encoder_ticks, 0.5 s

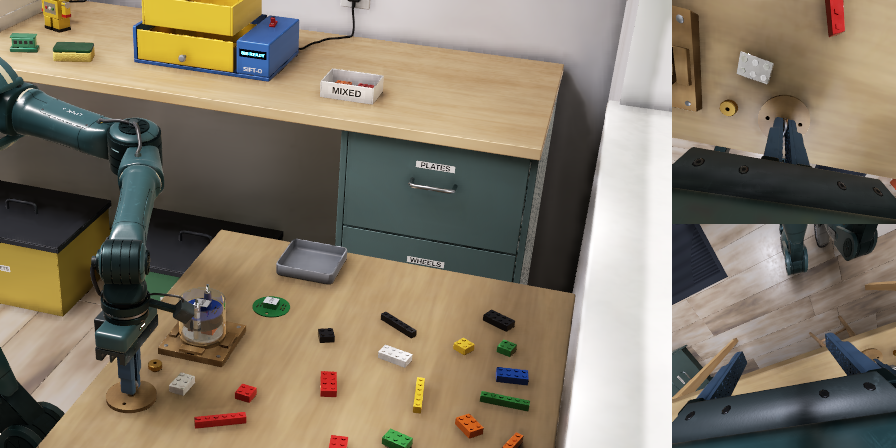R joints 97 64 -83 129 -79 99 -115, 341 -239 165, 0 0 -100, 0 100 0, 110. L joints 86 5 -97 66 -91 82 72, 517 -18 28, 0 0 -100, 17 -99 0, 5. Torso joints 278. Base. Camera 1274 -1007 946, -36 81 -46, 90 43 5
3156,2781,1104,3514,1151,3170,745,110,3026,2101,948,2803,1013,2982,2866,5,278,0,0,2048

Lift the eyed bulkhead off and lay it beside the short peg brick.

3156,2781,1104,3514,1151,3170,745,110,3025,2101,947,2803,1012,2980,2866,16,278,0,0,2048
